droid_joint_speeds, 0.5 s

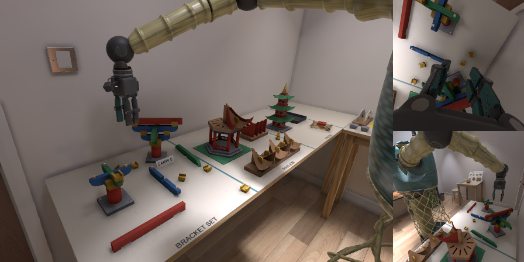R joints 101 37 57 86 102 65 -29, 840 -231 241, -1 0 -100, 95 -30 -1, 45. Torso joints 815. Camera 329 357 502, 35 -86 -38, -92 -38 3

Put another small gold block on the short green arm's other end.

[-0.16, -0.01, -0.02, -0.20, 0.00, -0.11, -0.19, 0.57, 0.000]
